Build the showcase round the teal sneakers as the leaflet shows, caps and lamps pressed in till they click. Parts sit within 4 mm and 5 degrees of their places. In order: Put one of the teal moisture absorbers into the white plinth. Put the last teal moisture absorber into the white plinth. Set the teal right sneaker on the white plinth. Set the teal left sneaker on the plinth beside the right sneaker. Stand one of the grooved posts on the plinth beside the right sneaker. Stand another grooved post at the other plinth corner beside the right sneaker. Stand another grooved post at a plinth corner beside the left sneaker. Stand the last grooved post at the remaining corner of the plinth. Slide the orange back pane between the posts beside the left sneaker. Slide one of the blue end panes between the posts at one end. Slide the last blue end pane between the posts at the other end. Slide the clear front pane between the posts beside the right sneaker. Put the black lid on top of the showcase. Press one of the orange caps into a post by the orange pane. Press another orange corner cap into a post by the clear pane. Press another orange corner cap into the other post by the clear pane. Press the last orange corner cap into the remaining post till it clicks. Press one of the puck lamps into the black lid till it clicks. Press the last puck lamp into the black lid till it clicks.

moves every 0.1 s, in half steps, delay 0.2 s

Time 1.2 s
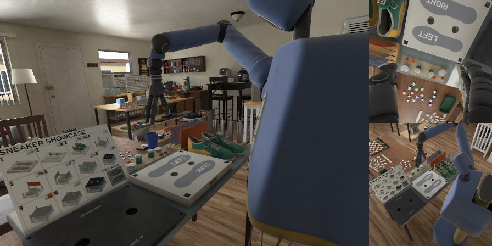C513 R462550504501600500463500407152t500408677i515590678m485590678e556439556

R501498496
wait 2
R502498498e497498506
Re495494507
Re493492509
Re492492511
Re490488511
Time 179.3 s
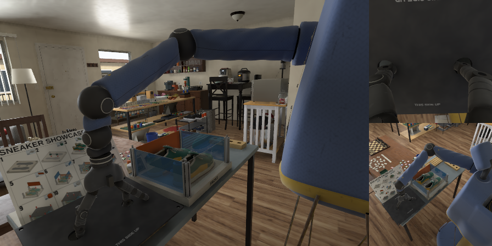C513 R437600384501600500570499571152t500412675i515556680m485624658e499464459

R522390533500498500500
R529396542
R533404551
R540412560
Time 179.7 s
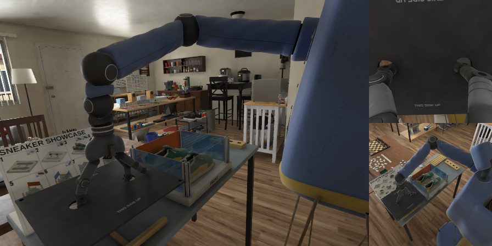C513 R440578389500600500569500572152t500412675i515556680m485624658e506449468

R545420567
R548432575500498498500e557452570
R551440582e563456573
R555452586e566464576
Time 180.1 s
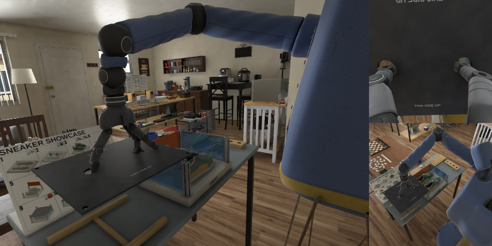C513 R448561402500600500569500572152t500412675i515556680m485624658e517437482

R556460589e568472576
R558470589500498498500e568480576
R558478591e571486574
R558484591e573490571
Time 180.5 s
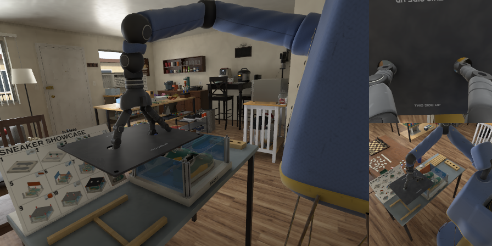C513 R462551424500600500568500573152t500412675i515556680m485624658e532430499

R558490593e577494571
R558496591e577500569
R558502589502498500500e576504565
R558508591e578508561
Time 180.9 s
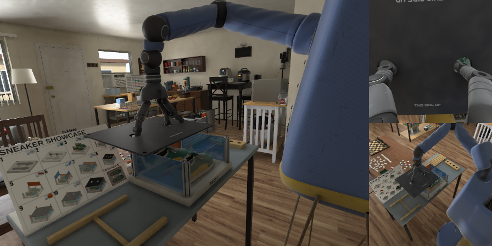C513 R474550444501600500568500573152t500412675i515556680m485624658e549429514

R558512591e579512559
R556520589500498498500e577518557
R553524586e576520553
R550534578e566528545
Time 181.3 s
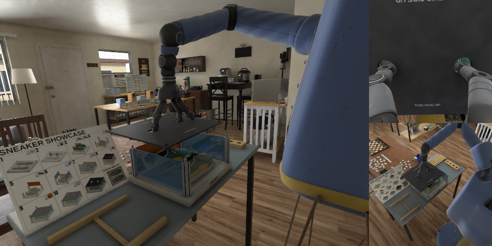C513 R485553461500600500567500574152t500412675i515556680m485624657e566431527

R544540565502500500500e555532540
R527540538e529532526
R510536516e506526513
R502522502
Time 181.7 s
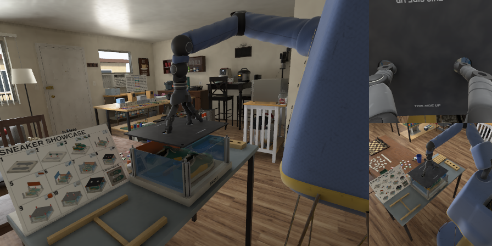C513 R495561477501600500566499575152t500412675i515556680m485624657e577437535

hold
hold
hold
R500496498
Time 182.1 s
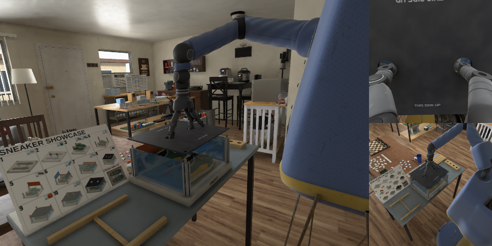C513 R495566478501600501566499575152t500412675i515556680m485624657e576438536

hold
hold
hold
hold
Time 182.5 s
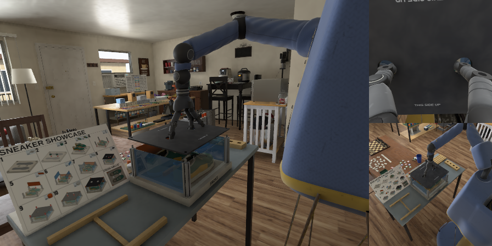C513 R496566478501600501566499575152t500412675i515556680m485624657e576439536

hold
R501494496
R501494494
hold
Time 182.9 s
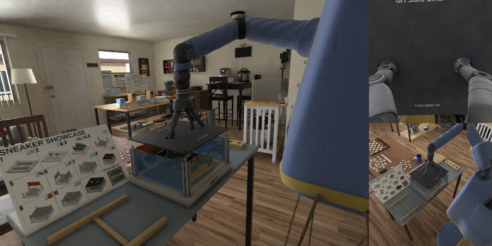C513 R496566478501600501566499575152t500412675i515556680m485624657e576439536

hold
hold
R501510494498500500500
R501526490494502499500
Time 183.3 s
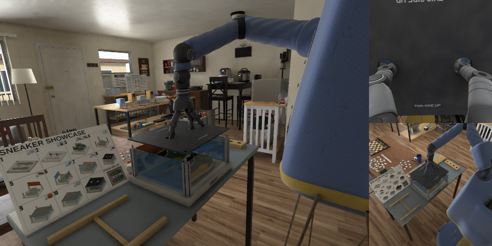C513 R496566478501600501566499575152t500412675i515556680m485624657e576439535

R501526492
R501516494
R501512494500500500500
R501512496
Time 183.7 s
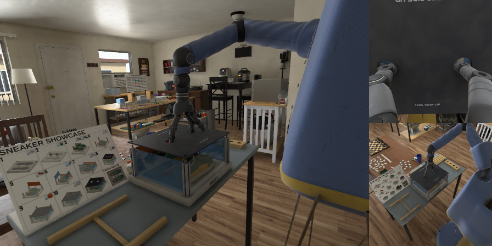C513 R496572477502600498567500574152t500412675i515556680m485624657e575443537

R500512498
R500512498
R501506496
hold
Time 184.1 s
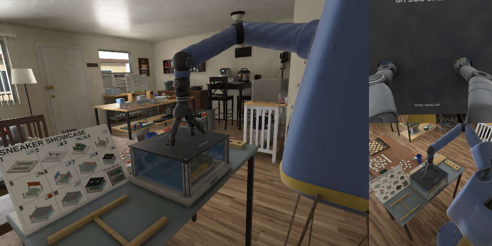C513 R496575477502600498567500574152t500412675i515556680m485624657e574446537

hold
hold
Rt500496501i500514500
Rt500501503i500518498
Rt500504504i500521497
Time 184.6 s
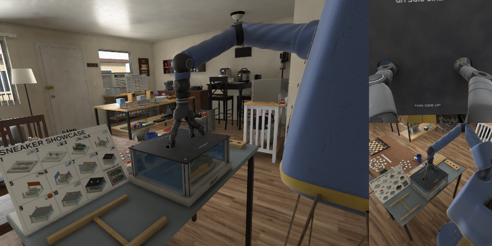C513 R496576477502600498567500574152t500412675i515556680m485625657e574446537

R502502498t500497500i500507499
Rt500493497i500497501
Rt500486493i500492502
Rt500488492i500493501m500506493
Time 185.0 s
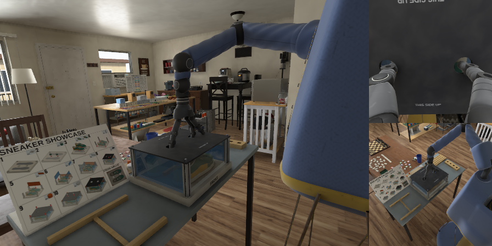C513 R496576477502600498567500574152t500409677i515574678m485625657e574446537

Rt500494497
Rt500501500
Rt500504502m500506493
Rm500504496
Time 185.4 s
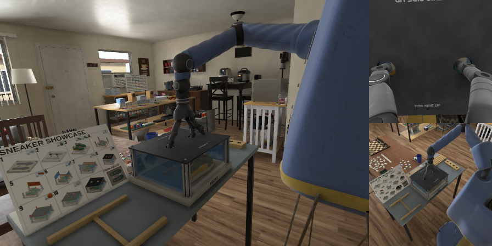C513 R496577477502600498567500574152t500397670i515567680m485625656e574446537

Rm500503497
R501494496t500501501i500501499m500502498
R501476496t500501502m500501499
R500456498t500502502i500502499e511472495
R500450498m500501499
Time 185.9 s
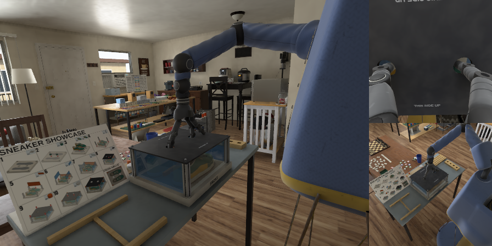C513 R496576477502600498567500574152t500401672i515567679m485626656e574446537

R501456496i500501499
R501474496
R498488498
hold
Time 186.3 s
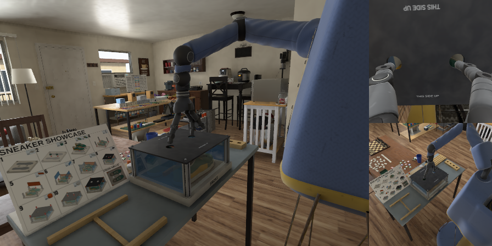C513 R496567477502600498567500574152t500403674i515568678m485625656e577440536

hold
R501470496t500509502i500496500m500467520
R499438496t500517503i500488500m500453522
R496408497t500515502i500488500
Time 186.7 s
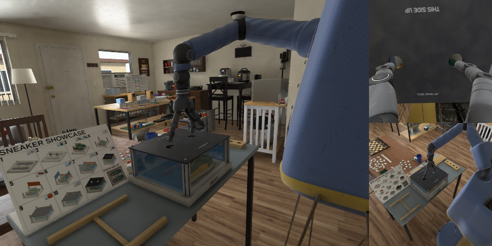C513 R496565477502600498567500574152t500405675i515568678m485620661e577439536

R494394499t500510500i500488500m500478505e522440485
R488388500500502498500t500505500i500488500m500486501e519434480
R483390504t500504500i500488500m500488500e515440478
R477390507500502498500t500505500i500488500m500488500e511444475
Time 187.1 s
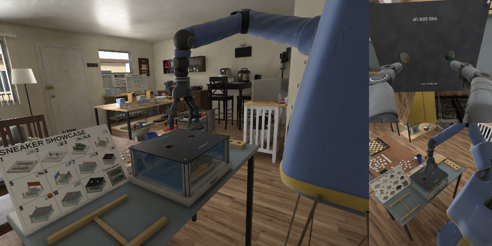C513 R495547477501600498567501574123t500421677i515555678m485579678e582426533

R472390510500504498500t500508499i500488500m500489500e508442471
R466398511t500511499i500488500m500488500e503416452
R458402514502504500500t500513500i500488500m500488500e499394431
R445408517502506500500t500513500i500488500m500488500e487410430
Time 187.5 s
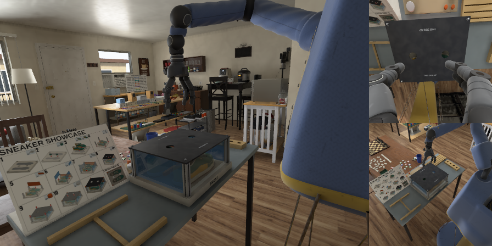C513 R489524480502600498569500572101t500428677i515540678m485564678e584411525

R436416524502508500500t500513500i500488500m500488500e476426426
R423434532502510500500t500512500i500495500m500488500e459448434
R412448536502512500500t500511500i500495500m500488500e441476445
R404476539502512500500t500512500m500488500
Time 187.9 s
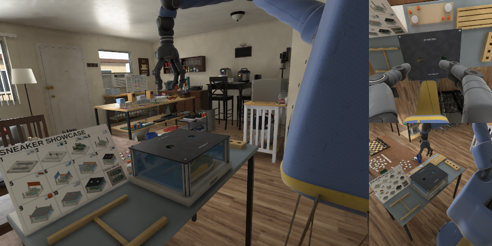C513 R477506485502600499572499569071t500444677i515526678m485549678e579394509

R400500541504512501500t500512500m500488500
R402522539504512501500t500512500m500488500
R408540536504512501500t500512500m500488500
R417556533504510503500t500512500m500489500
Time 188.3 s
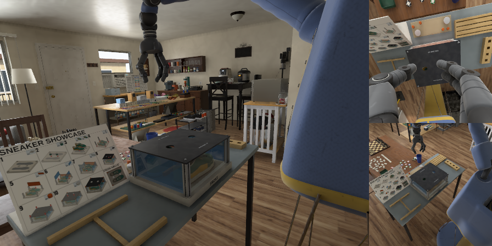C513 R454503495503600499579498561046t500460677i515523678m485534678e562397501

R423568530504508503500t500512500m500495500
R429578529504508503500t500505500m500496500
R436584526504508503500t500501500m500499500
R442592522504508503500t500503499i500497499m500496499
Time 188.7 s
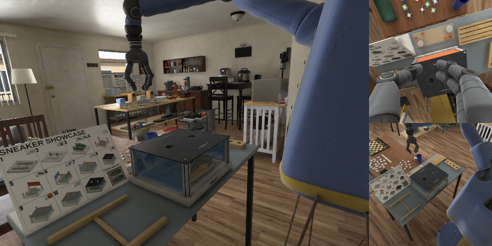C513 R438515502503600499582498557029t500473677i515523678m485525678e545409496

R447596519504506501500t500502500i500499500m500499500
R453602516502506500500t500502500i500501500
R458602512502506502500i500501500
R466606513i500501500
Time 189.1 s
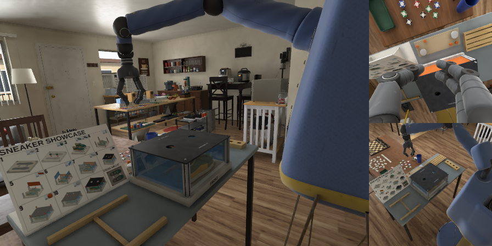C513 R426534507504600500585496552024t500475676i515522678m485522678e531425494

R470608512504504503500
R475608509
R477612505502502502500e460606499
R481612505502502502500e465614501
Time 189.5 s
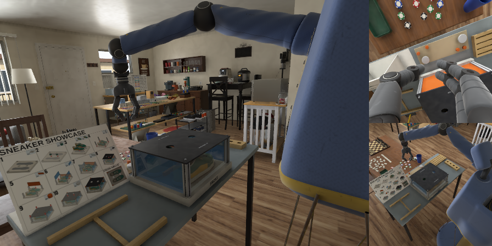C513 R418556511504600501587496549025t500475677i515523678m485523678e522441492

R487616504e468612498
R492612503502502500500e473598490
R494610499e474600486
R496598497e479596489
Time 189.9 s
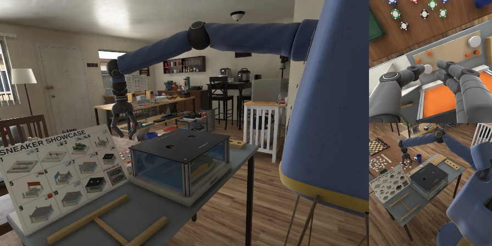C513 R414580513504600501588496548025t500475677i515523678m485523678e516462492

R500582498e485582492
R503564496
R501544496
R501524496
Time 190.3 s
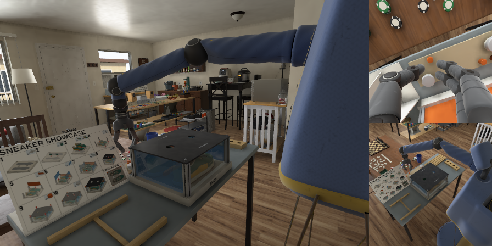C513 R413600513504600501588496548025t500475677i515523678m485523678e514477491

R503508496
hold
hold
hold
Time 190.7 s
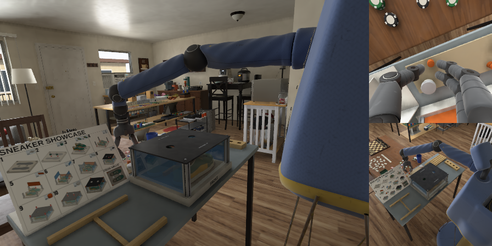C513 R413605513504600502588496548025t500475677i515523678m485523678e514479491

hold
hold
R498516498
R496534497e483552475
R499542496e485562476
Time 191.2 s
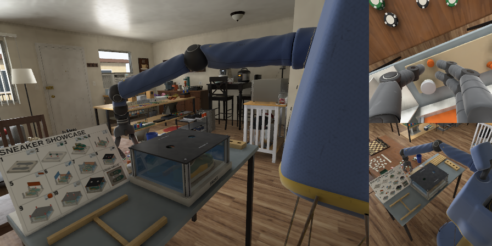C513 R413606513503600502588496548025t500475677i515523678m485523678e513480490

R500532498e489552480
R502514498e490532483
R505506497e492522485
Re492514487
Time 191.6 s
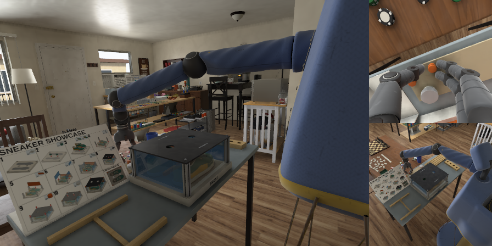C513 R412613513504600501588496548025t500475676i515523678m485523678e512488488

hold
R503498496500502500500
hold
hold
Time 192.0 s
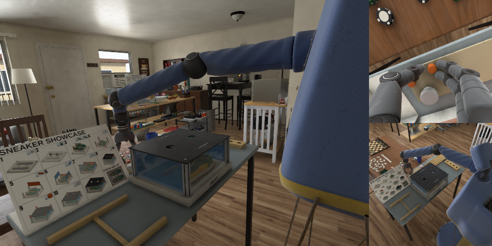C513 R412613513503600501588497547025t500476676i515523678m485523678e512488488

Rt500504500i500496500m500496500
Rt500505500m500495500
Ri500496500m500495500
Rt500505500i500495500m500495500
Rt500505500m500495500
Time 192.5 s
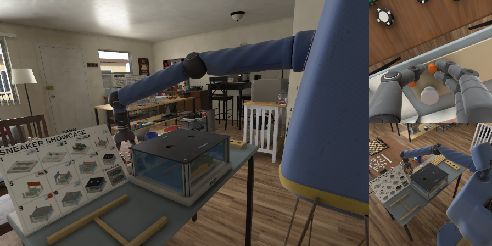C513 R412613513503600501588497547018t500479677i515520678m485519678e512488489

Rt500505500i500495500m500495500
Rt500501500i500499500m500499500
Rt500510495i500493497m500492496
Rt500520490i500486494m500484493
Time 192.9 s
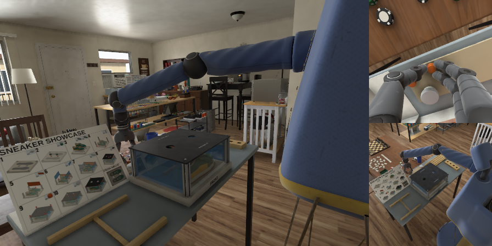C513 R412613513503600501588497547012t500482677i515516678m485516679e512488489

Rt500527486i500480491m500479490
R502494498
R504474499t500524488m500479491
R510452499
